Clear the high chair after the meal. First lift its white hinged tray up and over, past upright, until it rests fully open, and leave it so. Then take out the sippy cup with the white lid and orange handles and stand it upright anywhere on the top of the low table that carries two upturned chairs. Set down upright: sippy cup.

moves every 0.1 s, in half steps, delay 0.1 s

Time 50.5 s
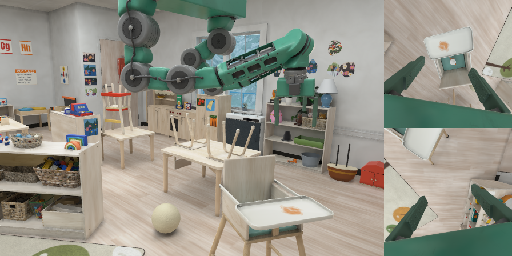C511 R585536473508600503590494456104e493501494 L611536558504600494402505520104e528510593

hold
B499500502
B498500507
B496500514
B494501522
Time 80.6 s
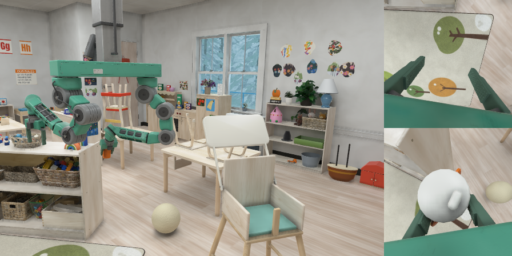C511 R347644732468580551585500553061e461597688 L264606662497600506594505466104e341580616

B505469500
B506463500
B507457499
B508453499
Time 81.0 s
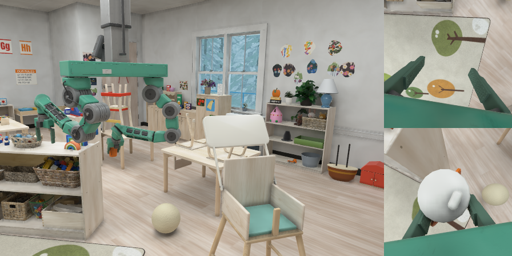C511 R357644743468580551585500553061e470597698 L274606673497600506594505466104e350580626

B509449500
B509445500
B510440499
B510437499
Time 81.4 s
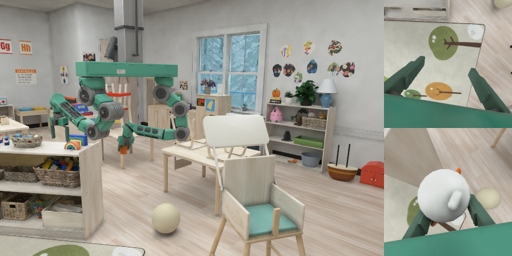C511 R373644760468580551585500553061e485597714 L289606690497600506594505466104e365580642

B511433500
B511431500
B512429499
B512428499
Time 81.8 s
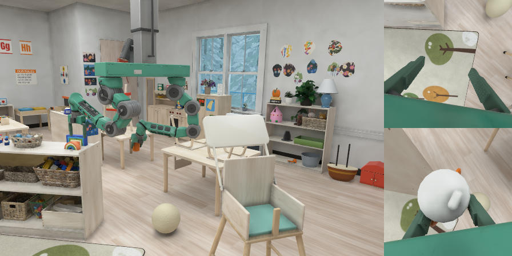C511 R393644782468580551585500553061e505597735 L309606712497600506594505466104e385580663

B512426499
B512427500
B512427500
B511429499
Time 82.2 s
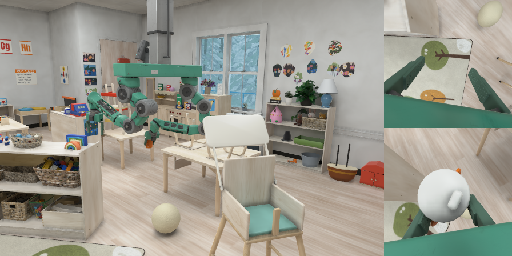C511 R415644806468580551585500553061e526597758 L331606736497600506594505466104e406580687

B511430499
B511430499
B511433500
B510437500
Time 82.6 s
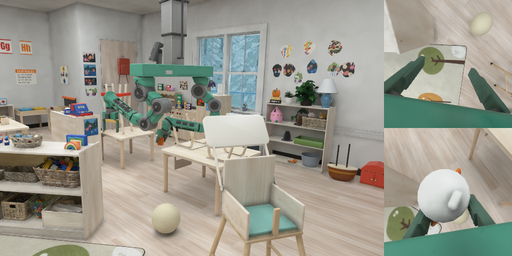C511 R436644828468580551585500553061e548597780 L352606759497600507594505466104e427580709

B510440500
B509444499
B509448499
B508452499
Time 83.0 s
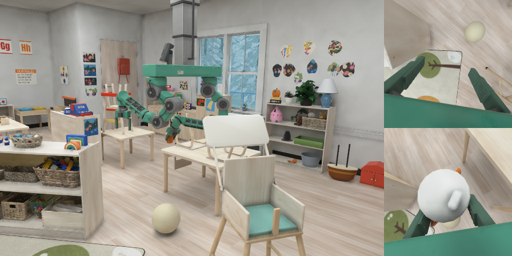C511 R454644847468580551585500553061e566597800 L370606778497600506594505466104e445580729

B507458500
B506463500
B505469500
B504475500
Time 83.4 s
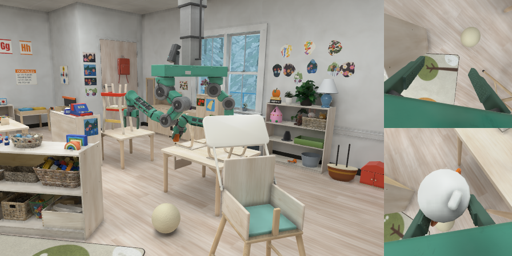C511 R466644860468580551585500553061e579597813 L382606791497600506594505466104e458580742

B503481500
B502487500
B501494500
hold
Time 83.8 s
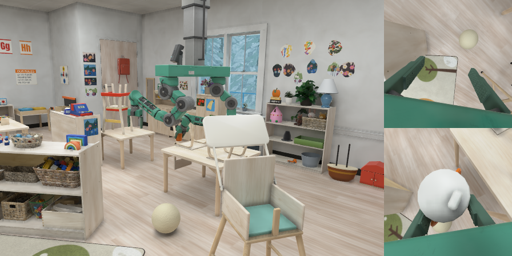C511 R471644866468580551585500553061e585597820 L387606796497600506594505466104e464580749

hold
hold
hold
hold
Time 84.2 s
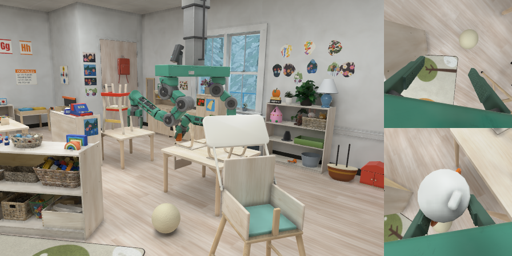C511 R471644865468580551585500553061e585597820 L387606796497600506594505466104e464580749

hold
R500500502
R507508517500506500500
R516516538500514500500
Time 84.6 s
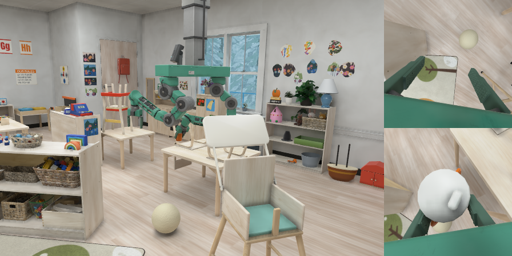C511 R471644866468580551585500552061e585597820 L387606796497600506594505466104e464580749

R528528567500524500500
R537536588500532500500
R543542599500536500500
R543542603502536500500
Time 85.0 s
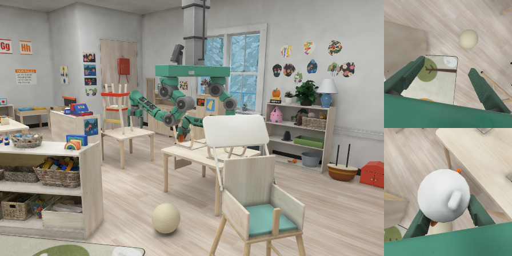C511 R477650879478580556593500537061e582599816 L387606796497600506594505466104e464580749

R543542603502536500500
R546544604502538500500
R545544602500538500500
R543542603500538500500
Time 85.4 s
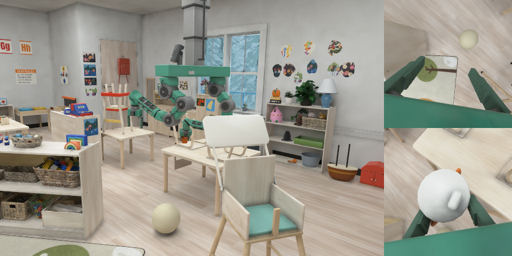C511 R485658900492580560599500513061e572602813 L387606796497600506594505466104e464580749

R543542601500538500500
R545542600500536498500
R545542600500536498500
R545542600502538500500
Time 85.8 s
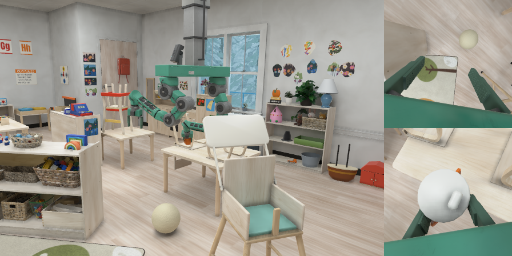C511 R494667920507580559599500487061e560606817 L387606796497600506594505466104e464580749

R543544599502538500500
R540550595502536500500
R537560588500532500500
R536574578500528500500
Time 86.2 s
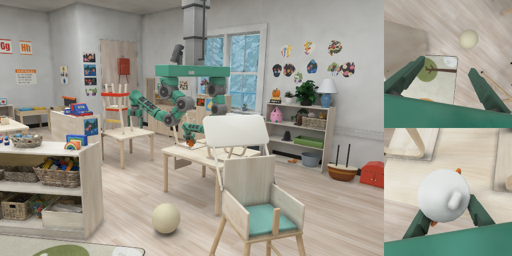C511 R502677939522580556593500463061e547607830 L387606796497600507594505466104e464580749

R529588560500520500500
R521596545500514500500
R512584525
R506568513
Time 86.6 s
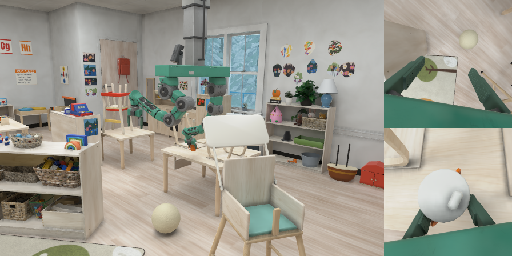C511 R508694951530580552587500451061e538606844 L387606796497600506594505466104e464580749

R503550506
R500538502
R498520502
hold
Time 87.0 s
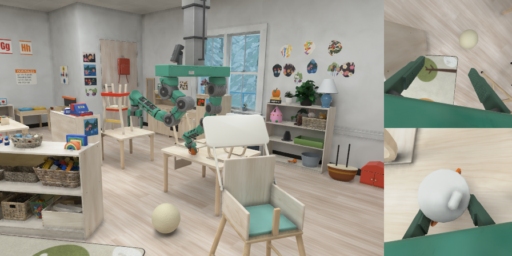C511 R508703952530580552587500451061e534604851 L387606796497600506594505466104e464580749

hold
hold
R503506495500500500527
hold
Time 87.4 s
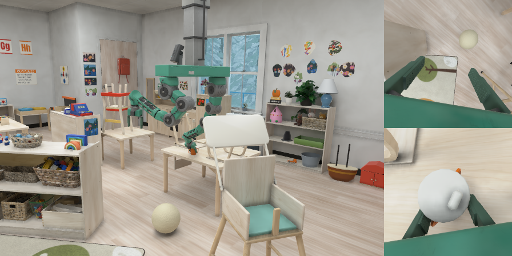C511 R508703953529580553587500451061e534604852 L387606796497600506594505466104e464580749

hold
hold
hold
hold
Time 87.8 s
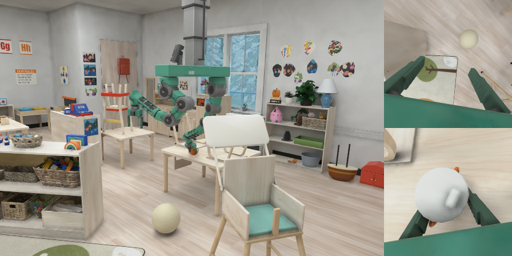C511 R508704952529580553587500451073e534604851 L387606796497600506594505466104e464580749

R498498502
hold
R497492494500500498516
R494480487
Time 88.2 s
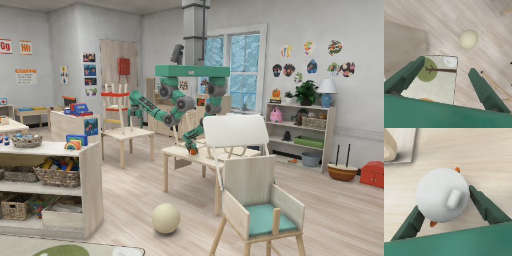C511 R508703952529580553587500451088e534604851 L387606796497600506594505466104e464580749

R486460476
R479440465
R475426455
R473418451
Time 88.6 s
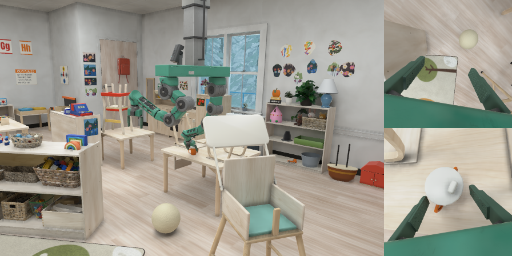C511 R505694947530580553587500451099e537605845 L387606796497600506594505466104e464580749

R472416450
R471418452
R476430459
R481446468
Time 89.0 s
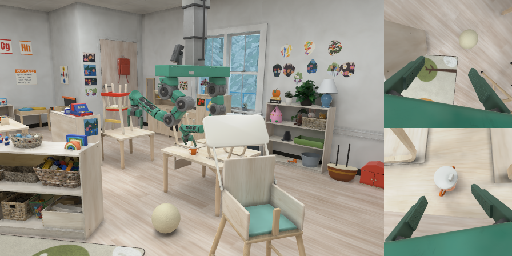C511 R500678937529580553587500451104e542607836 L387606796497600506594505466104e464580749

R489468481
R495486493
hold
hold
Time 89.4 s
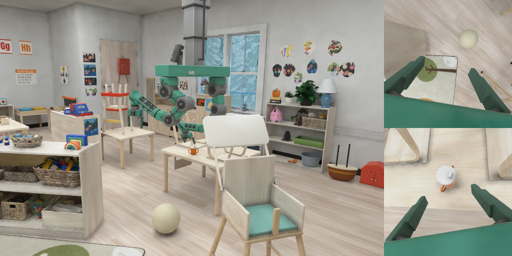C511 R498672934530580553587500451104e544606833 L387606796497600506594505466104e464580749

hold
hold
hold
hold
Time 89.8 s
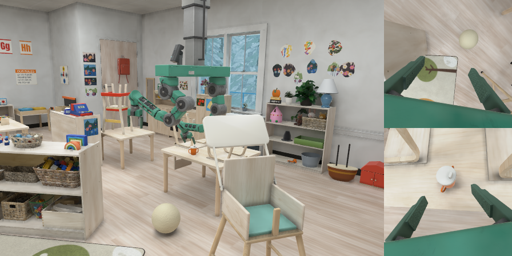C511 R498672934530580553587500451104e543606833 L387606796497600506594505466104e464580749

hold
hold
hold
hold
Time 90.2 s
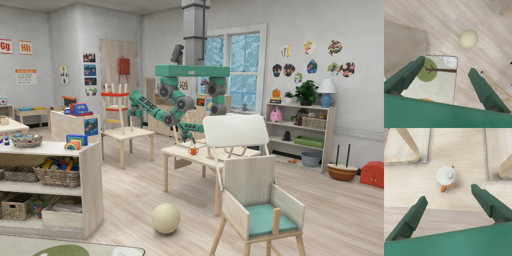C511 R498672934530580553587500451104e543606833 L387606796497600506594505466104e464580749

hold
hold
hold
hold
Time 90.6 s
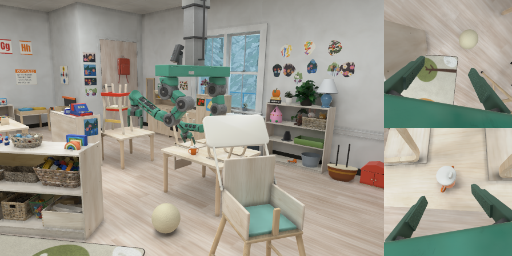C511 R498672934530580553587500451104e543606833 L387606796497600506594505466104e464580749

hold
hold
hold
hold
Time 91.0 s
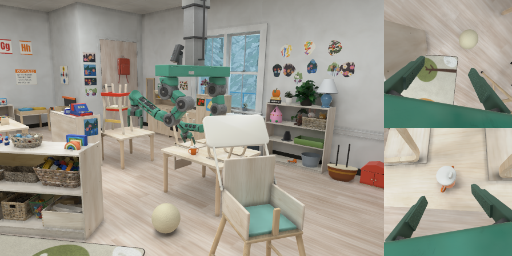C511 R498672934530580553587500451104e543606833 L387606796497600506594505466104e464580749

done
